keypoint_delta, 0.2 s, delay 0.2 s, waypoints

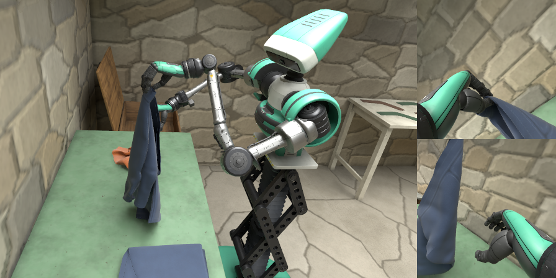R -183 618 1212, -28 77 -58, -71 -57 -42, 63, tips 15 8 124, 21 86 126, 4 86 126, -13 86 122, -28 88 109. L -167 361 991, -57 80 -18, 81 58 2, 0, tips 16 -37 126, 21 -52 126, 7 -49 126, -12 -47 122, -28 -49 109. Base. Camera 1750, 5 47 88, 99 -11 0

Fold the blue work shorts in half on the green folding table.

R502500500500503501493497499t500499500i500500500m500500500r500500500l501500500 L500499500t505457476i498525488m497512493r500499500l500500500 B500500500
